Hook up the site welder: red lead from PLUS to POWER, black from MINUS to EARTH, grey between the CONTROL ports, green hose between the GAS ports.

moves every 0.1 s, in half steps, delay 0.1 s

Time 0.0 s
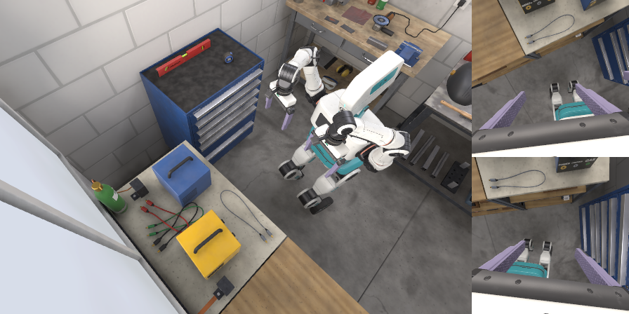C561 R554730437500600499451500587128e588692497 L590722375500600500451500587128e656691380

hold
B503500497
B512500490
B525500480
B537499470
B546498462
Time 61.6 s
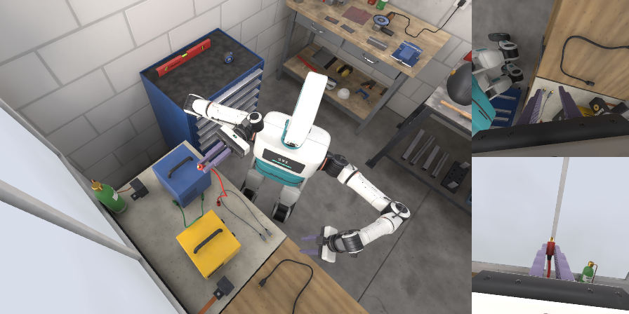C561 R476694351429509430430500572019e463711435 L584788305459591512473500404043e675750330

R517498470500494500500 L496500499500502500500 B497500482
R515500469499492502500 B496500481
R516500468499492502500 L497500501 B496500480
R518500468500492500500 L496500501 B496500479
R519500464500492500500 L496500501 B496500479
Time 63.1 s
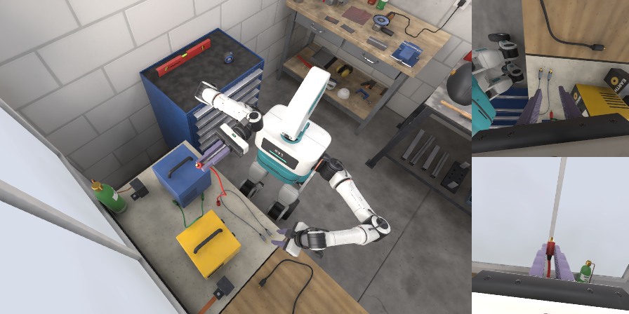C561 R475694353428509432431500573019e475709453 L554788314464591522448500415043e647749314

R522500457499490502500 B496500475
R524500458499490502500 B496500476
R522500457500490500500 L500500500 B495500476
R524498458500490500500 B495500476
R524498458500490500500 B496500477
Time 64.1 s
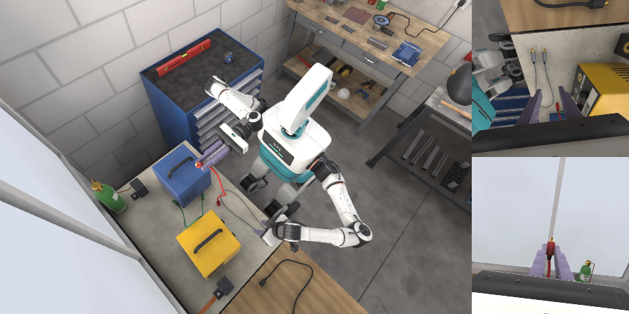C561 R474694353427509432431500573019e485708460 L536788325469591528434500425043e629749309

R520500463499490502500 B496500480
R520500463499492502500 L503500499500498500500 B496500481
R521500465500492500500 L504500499 B496500482
R520500467500492500500 B497500483
R518500468500492500500 L503500499 B497500484
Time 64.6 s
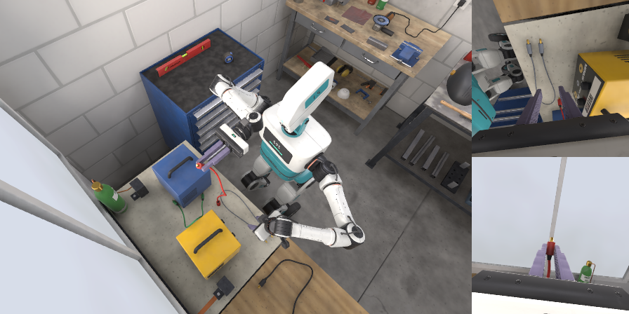C561 R475694352428509431431500572019e490709463 L531788330471591530429501430043e622749307

R515500469500492500500 L503500499 B497500484
R517500472500494500500 L503500497 B497500485
R516498474500494500500 L503500499499498502500 B497500487
R516500474500494500500 L503500497 B498500488
R514500478500494500500 L505500498500498500500 B498500489
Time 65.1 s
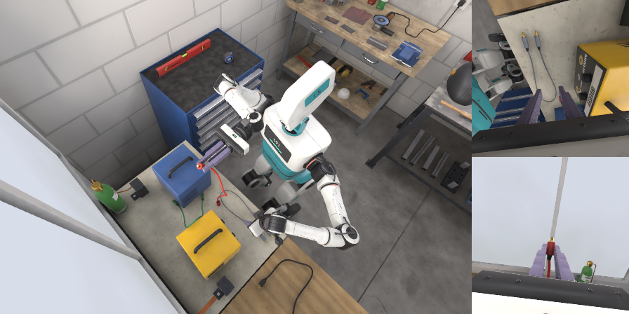C561 R476694352428509431430500572019e494709464 L526788334472591531425500433043e617750306

R512500479500494500500 L505500498 B498500490
R511500481500496500500 L505500498 B498500491
R511498483500496500500 B499500493
R510500484500496500500 L503500497 B499500494
R509500488500496500500 L505500498500498500500 B499500495
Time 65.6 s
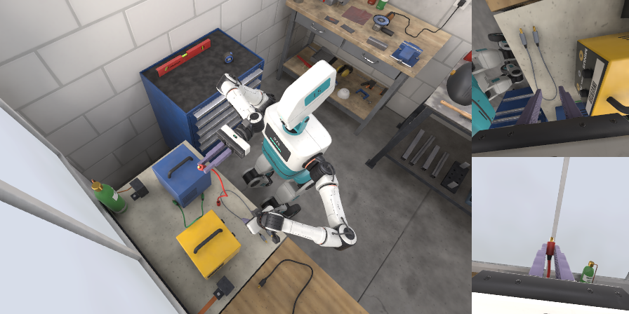C561 R477694350429509430430500571019e498709465 L524788336473591532424500436043e614750306

R508500490 L505500498 B499500497
R505500491500498500500 L505500498 B500500498
R505500493 L503500497500498500500
R503500497 L503500497
R503498497
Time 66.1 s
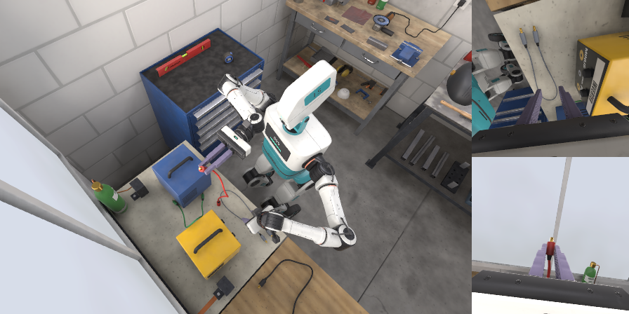C561 R477694349430509429429500570019e498709464 L525788336473591532424500435043e614750306

hold
R500500500
hold
hold
hold
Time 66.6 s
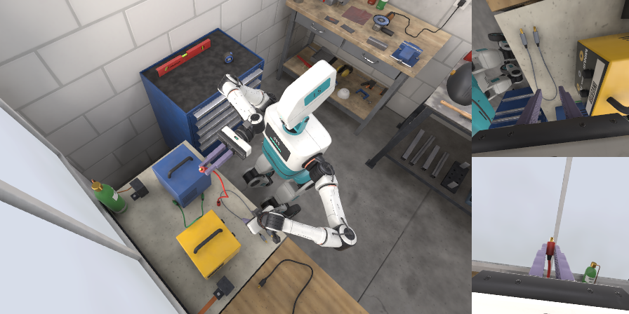C561 R478694349430509429429500570019e499709464 L525788336472591532424500435043e614750306

L485516512505494508496
L467534526514486520500
L453552541521478531500
L442562549525474537500
L435566551529470543500
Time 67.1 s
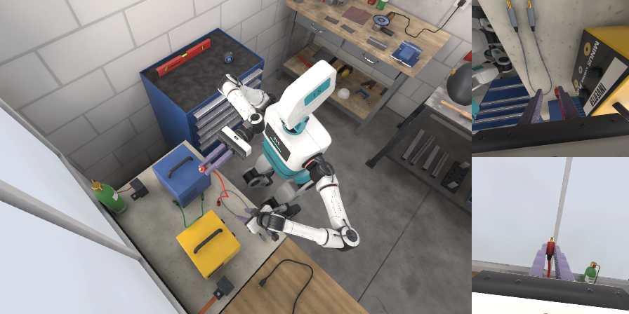C561 R478694349430509429429500570019e499709464 L515798344450578538435495424039e622758306

L435562549530468545500
L441554545527472542500
L448546539522476533500
L456538533514486520500
L466530528
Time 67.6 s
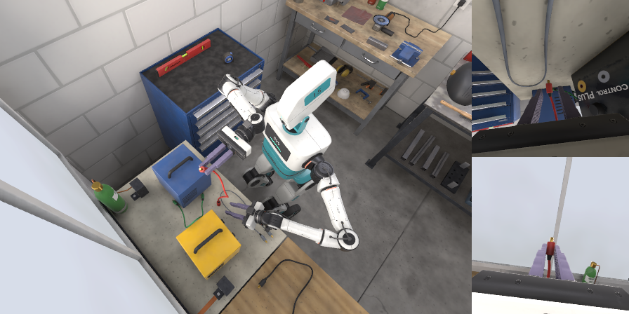C561 R478694349430509429429500570019e499709464 L501812354422550537455496411039e625765306

L479518516e470500495
Le485496499
L498500499
hold
L497500501
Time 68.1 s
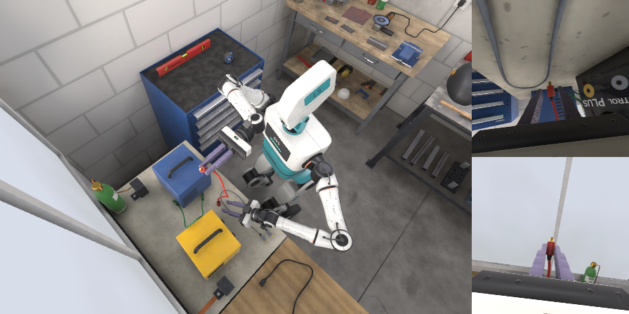C561 R478694349430509429429500570019e499709464 L497815357421548537456496410039e619766306

L487498508499500497500
L472500513498500495500
L462504518
L461510520499500497500
L467514516
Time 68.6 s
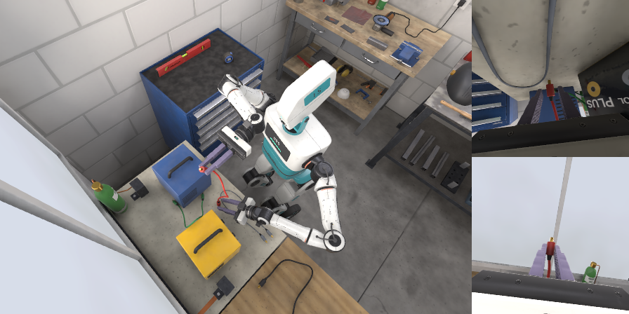C561 R478694349430509429429500570019e499709464 L491816360422551537456496411039e612767305

L475512510
L489508507
L497502501
hold
L500500500500500500461
hold
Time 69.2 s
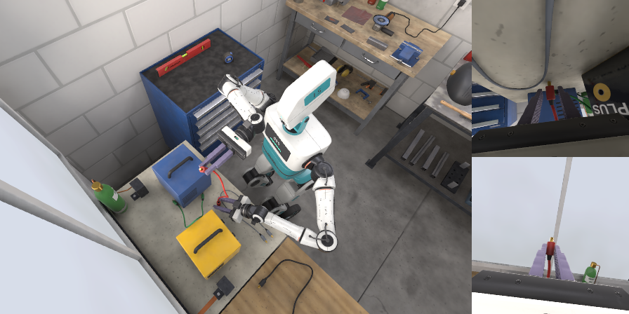C561 R478694349430509429429500570019e499709464 L486818362422551537456496411039e605770305

hold
hold
hold
hold
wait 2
R499512521503500497500
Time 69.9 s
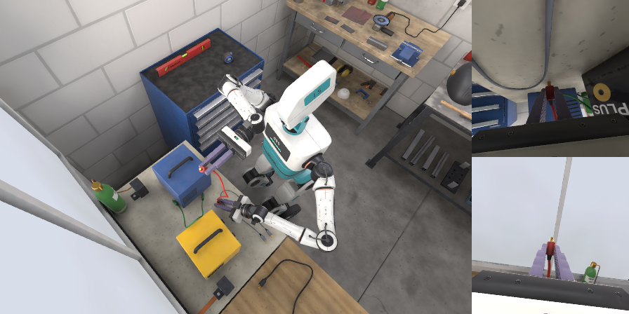C561 R478694349430509429429500570019e499709464 L486818362422551537456496411019e605770305

R498526546507502492500 L501496498498502499500
R496542575511504487500 L506482500490508498500
R495554596515506482500 L515464501480518497500
R495560609518506481500 L525456501468528495500
R493564612520506480500 L532458499462534493500
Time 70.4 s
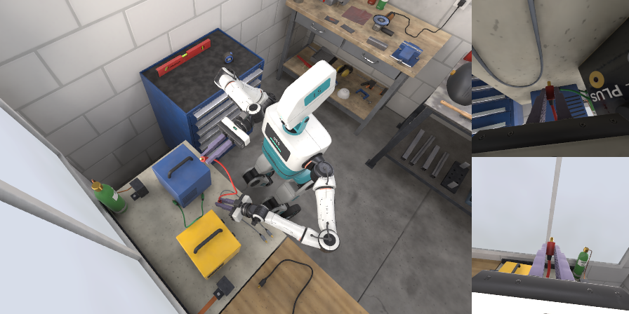C561 R477706370430525433431501573019e493711480 L489811362428558538444485418019e606763305

R495566613520506480500 L529474498460538492500
R495568613520506480500 L521490495460538494500e482468502
R495568615519506477500 L517496493460538494500
R495570613519506477500 L518498492460538494500
R497578607521506476500 L519500490460536494500
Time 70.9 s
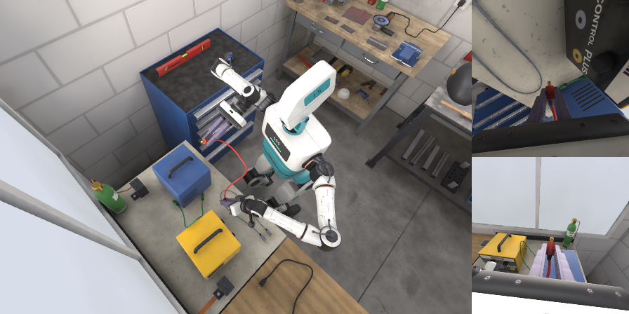C561 R476722398433546441435502576019e489716498 L495808361444575536421465449019e602756306

R499588602524508475500 L519500488458536493500
R502596594525506473500e498534559 L520500486458536493500
R504606582525504473500e498538552 L518500485460536494500
R507616564525504473500e493542538 L518500485460536494500
R510624544522502474500e491542524 L516502485460536494500
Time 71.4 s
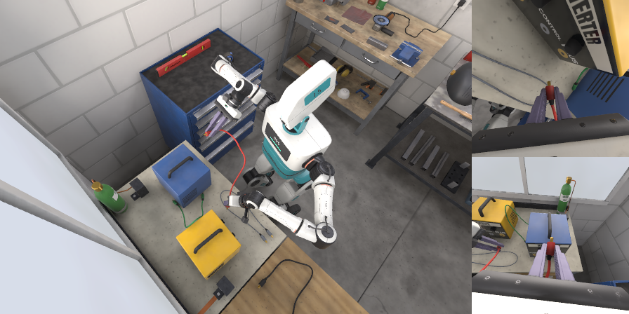C561 R476752425446573458439500579019e487730518 L501808357459590518409459500019e594749308

R513628524520500473500e487538508 L512502483460538494500
R514628507520500473500e480536491 L510502484460538492500
R516628497522500474500e475532474 L509504482458536493500
R517626489520498475500e474534465 L506508479460536494500
R514618473513494481500e474536461 L498512476460536494500
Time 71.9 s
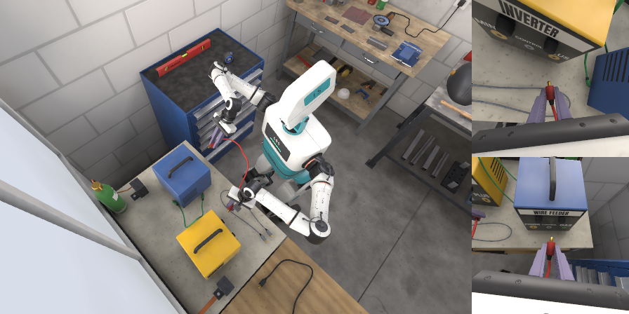C561 R480784427464589473439500579019e483738517 L504809353467594497414471542019e588744311

R511610453506490489500e473538450 L490516475460536494500
R507596432500486500500e474532444 L485520476460536494500
R504578418493482508500 L481520476462534495500
R496550428493486508500 L477514477474522497500
R489526449494492504500 L476508479488512498500
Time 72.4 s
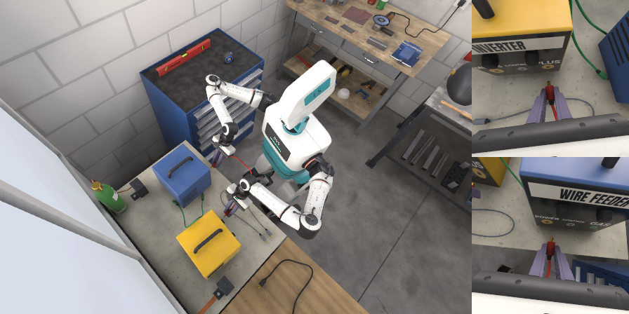C561 R482811411471592472430500572019e476747502 L500813346467591473432497574019e579740315

R489508473 L486504486
hold
L500498500499500502500
hold
hold
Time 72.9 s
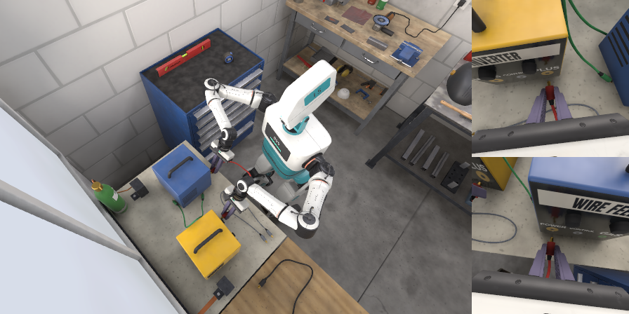C561 R480813406470591470429500570019e475749497 L497814344467590472435500576019e577741316

L490500492
L481500482500498500500
L481500482
L483498483
L482498485497500501500
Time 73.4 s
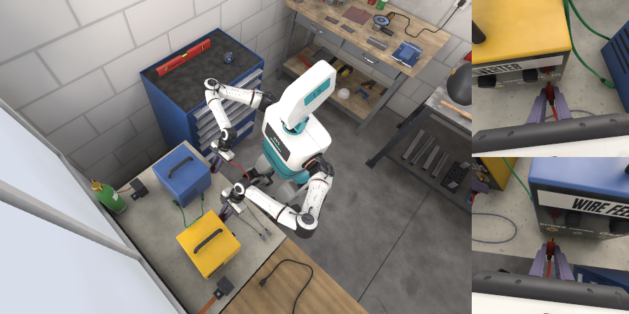C561 R480813406470591470429500570019e475749497 L494814340467590471434500575019e576741316

L482500485497500503500
L481500482
L481500482
L483500483
hold
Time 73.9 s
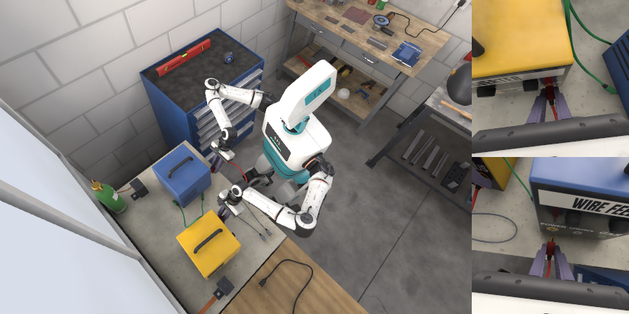C561 R480812406470590470429500570019e475749497 L491814338467590471434500575019e575742316

hold
L497500497
L505500504500500500500
L507500505
hold
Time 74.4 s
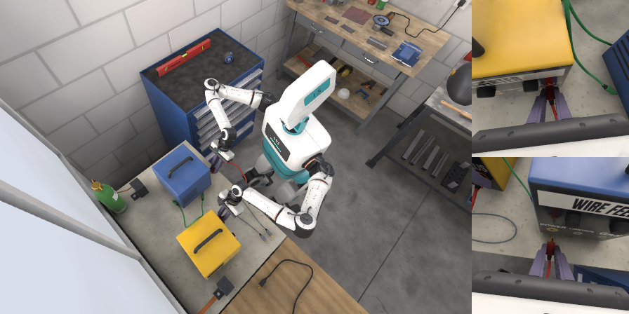C561 R480813406470591470429500570019e475749497 L491814338466589470434500576019e575742316

hold
R491498488
R484498479503500499500
R484500479
R485500482
R485500484
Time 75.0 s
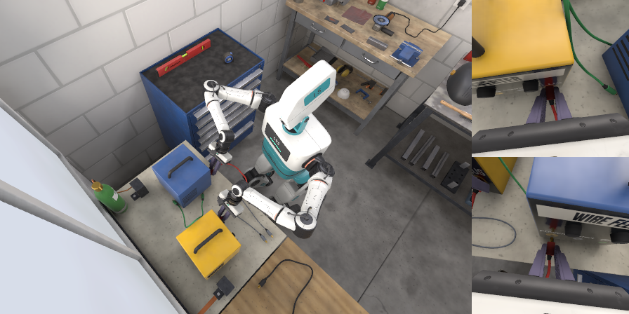C561 R477813402471591471429500570019e474749493 L491814338466589470435500576019e575742316

R485500484497500501500
R481502482497500503500
R479502482
R481502482 L506500506
hold
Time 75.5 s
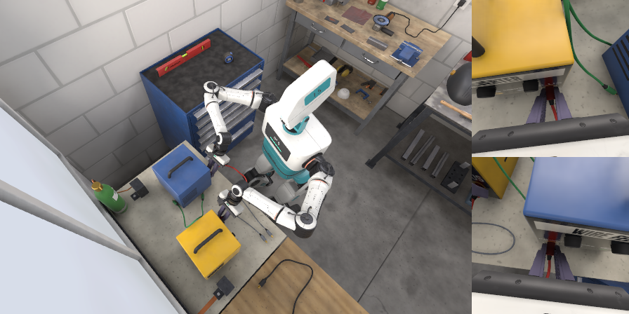C561 R475812400471591471429500570019e474749492 L491814338466589470435500576019e575742316

hold
R495500496497502501500
R503500503
R504500506500500500500
hold
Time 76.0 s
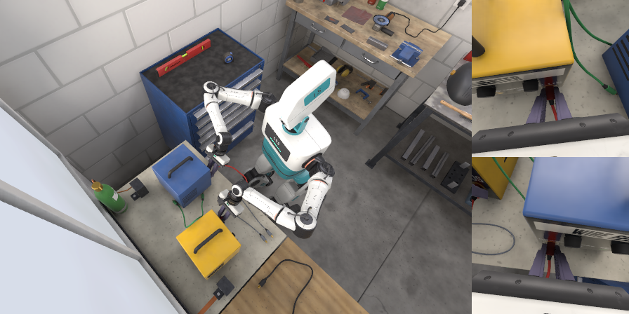C561 R475812400470591470429500571019e474749492 L491814338466589470434500576019e575742316

R505500504
hold
R505500504500500500512 L505500504503500499512
R501500503 L502500501
R502498501 L500498500
R503488503 L503488503
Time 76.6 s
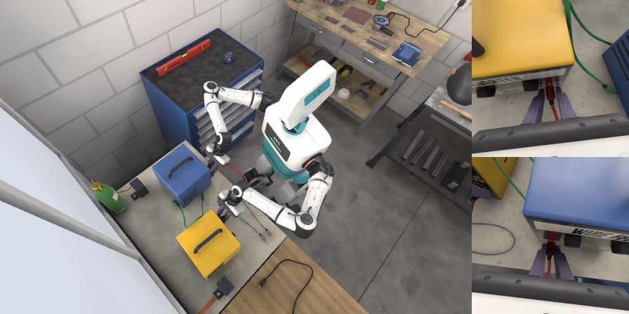C561 R475813400471591470429500570027e474750492 L491814338466590471435500576031e575742316

R506478506 L508478507
R509470510 L512474509
R512464513501500498508 L512472509
R522448523 L515474505
R531432532 L521476501e518482498
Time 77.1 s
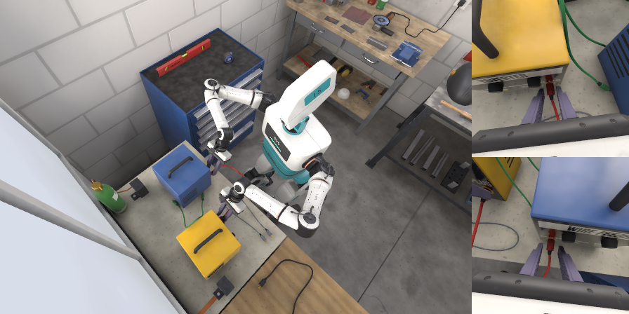C561 R478803403471591470429501570039e475745495 L494807340467590472435500576031e578739316

R541422540 L536480490501498498500
R542422543e518454526 L550484473
R535438534502500501500 L565492449503500497500
R523460523 L575498429503500497500
R510482512 L577502415501498496500
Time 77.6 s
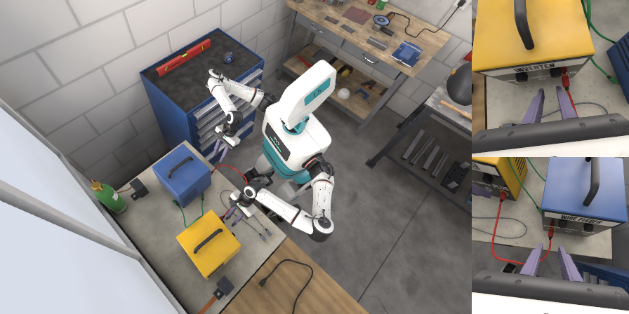C561 R487785413471591471429500570039e479736501 L509804329468591473434499575031e595740310

R503494503 L576502408499498496500
L571500404
L568498401501496498500e592526497
L561496397
L557494395498496499500
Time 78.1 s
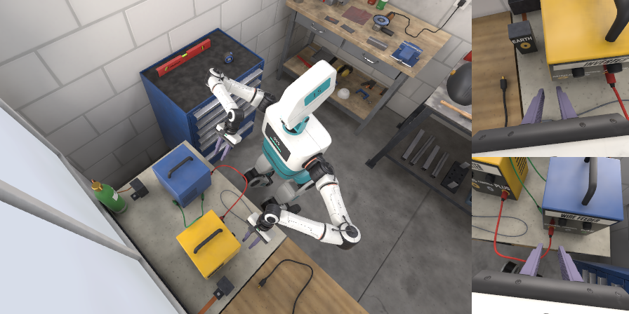C561 R488784413471591471429500570039e479735501 L526804306470591473433500574031e617747307

L554496392498494499500
L551496393497494501500
L548502396497494501500
L545510404497494501500
L532522431
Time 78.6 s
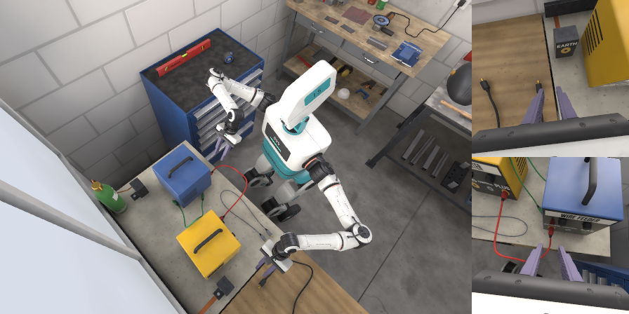C561 R488784413471591471429500570039e479735501 L542804274470591471429500571031e634756309

L518528462
L507520486
hold
hold
hold
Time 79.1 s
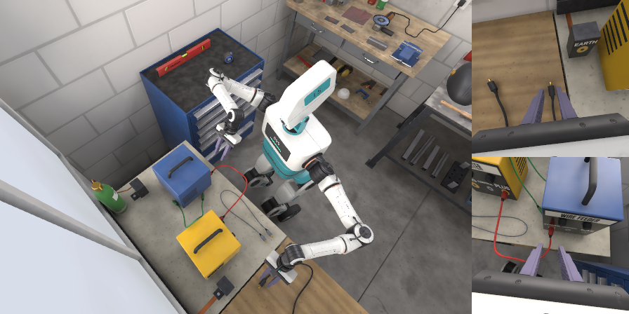C561 R488784413471591471429500570039e479735501 L544808269470591470429500570031e636757309

hold
hold
L496518499
L495538496
L495550496
L497552497
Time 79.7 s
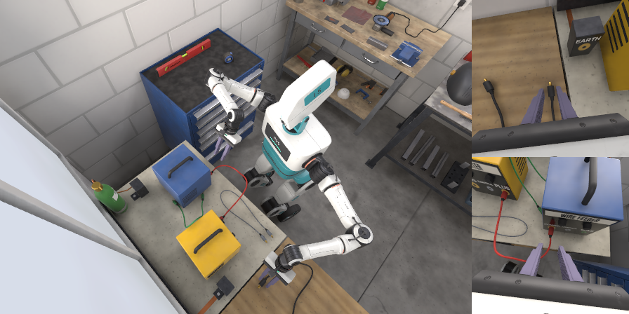C561 R488784413471591471429500570039e479735501 L543813269471591470429500570031e635757309

L498546499
L500534500
L500518500
hold
hold
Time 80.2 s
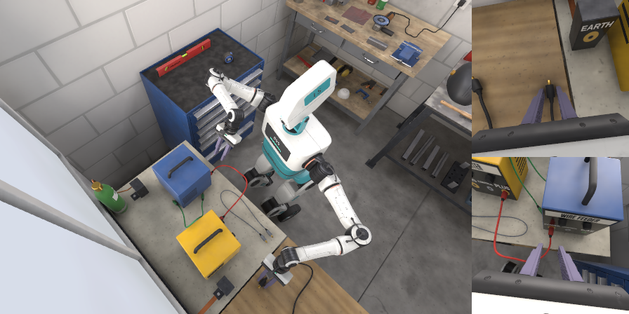C561 R488784413471591471429500570039e479735501 L543823268471591470429500570031e635759309

L500500500500500500469
hold
hold
hold
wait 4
L497474509
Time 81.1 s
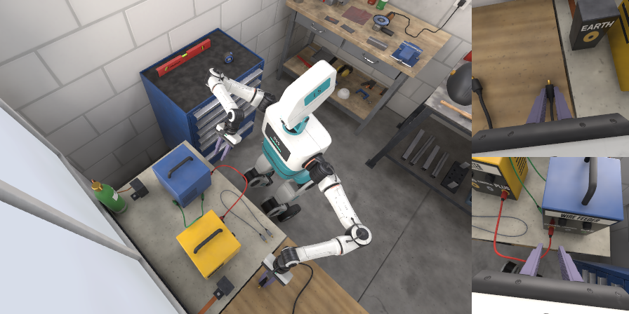C561 R488784413471591471429500570039e479735501 L543823268470591470429500570019e635759309

L492448523
L483434547500502500500e494484500
L473434569500504500500e486478497
L469438580e474474495
L468448588501504498500
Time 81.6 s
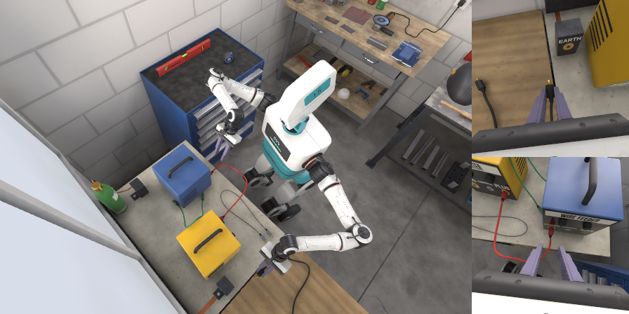C561 R488785413471591471429500570039e479735501 L539808280470590470430500571019e634756309

L466458594
L463468597502504501500
L458480598502506501500
L455492594
L453506583502504501500e439466499
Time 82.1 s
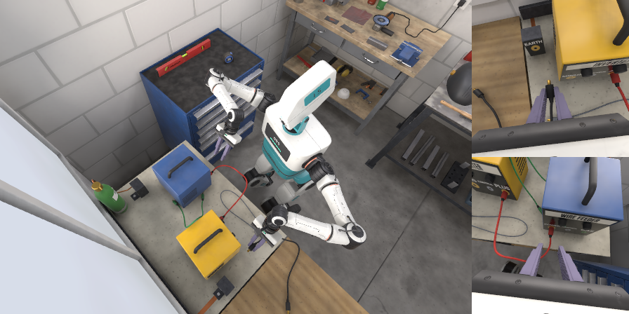C561 R488784413471591471429500570039e479735501 L527799309469590471433500574019e620747307

L453520566502506501500
L469542538
L489560513
L497556501499500502500
L500540500
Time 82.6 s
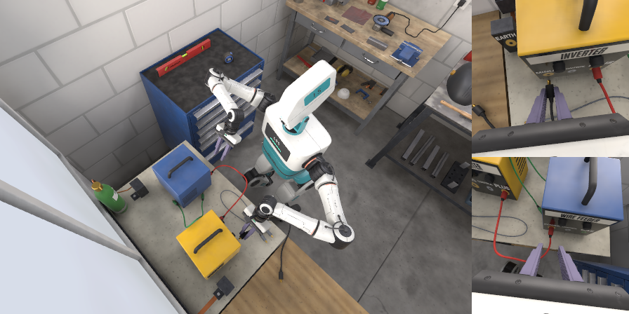C561 R488785413471591471429500570039e479735501 L520809318468591472435500576019e611745307

L500520500
hold
hold
hold
L490498492
L480500484
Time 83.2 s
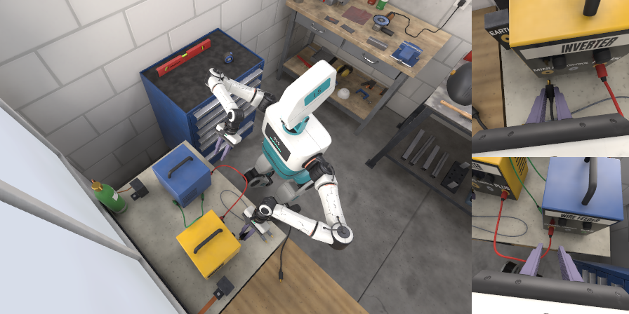C561 R488784413471591471429500570039e479735501 L520813318468590472435500576019e611747306

L479500482
L482498485
L484498486499500502500
L482500485
L481500482497500503500
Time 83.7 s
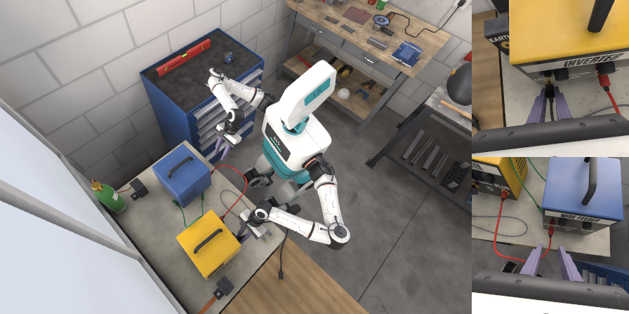C561 R488784413471591471429500570039e479735501 L515813314468590472434500576019e607747306

L479500482
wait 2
L487500489
hold
L489500490
L497500497499498504500
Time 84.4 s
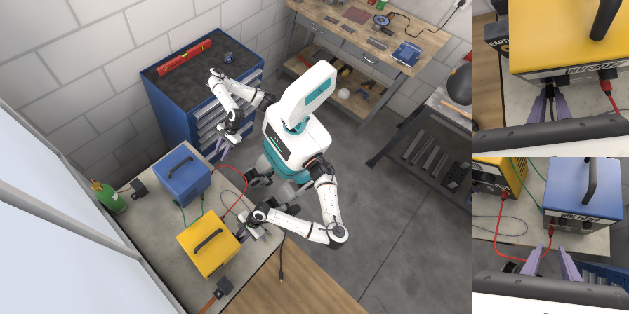C561 R488784414471591471429500570039e479735501 L514813313468590472435501576019e606747307

L505500504499498502500
hold
L505500504
hold
hold
L503500503503500499512
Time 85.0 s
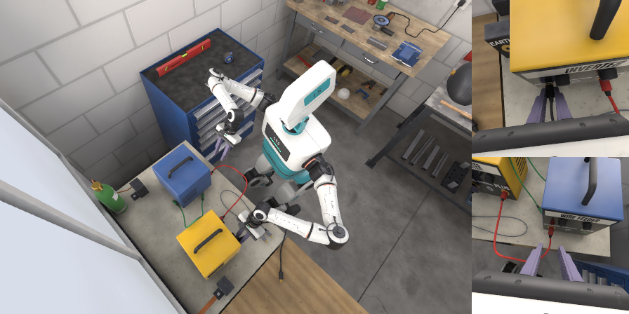C561 R488785413471591471429500570039e479735501 L514813313467590471434500575019e606747306

L502498501
L505488504
L508476507e503486503
L509472510e508482503
L514472509
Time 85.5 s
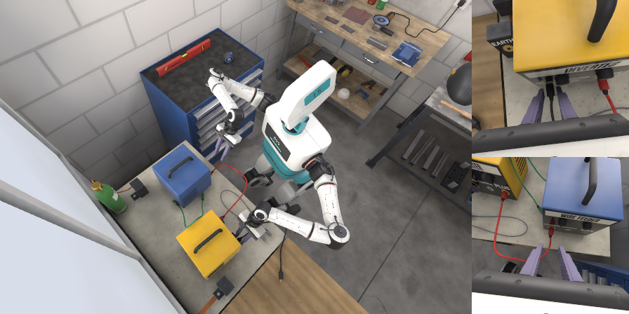C561 R488784413471591471429500570039e479735501 L515809314468590472434500575031e608745307

L523472502500496500500
L535476491501488498500
L557480465501476498500
L581484442501464498500
L594490428500456500500
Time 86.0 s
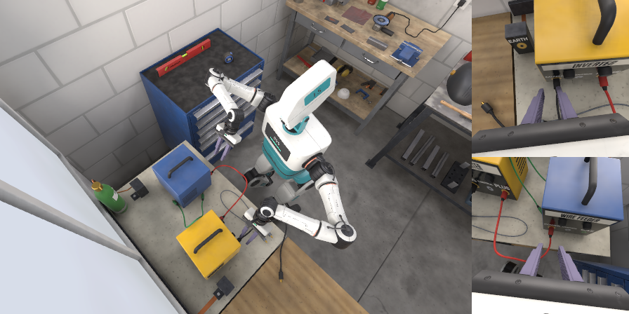C561 R488785413471591471429500570039e479735501 L523803311471591469427500569031e614745307

L599496419498452499500
L603500416499450497500
L603500416501448498500
L599506419500450500500
L591514425498454499500
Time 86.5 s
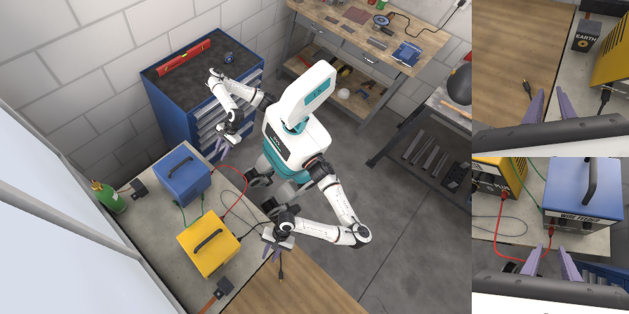C561 R488784413471591471429500570039e479735501 L551802290487591460405499530031e633754309

L567526445499468497500
L536534471499482497500
L516524486
L503508497500498500500
hold
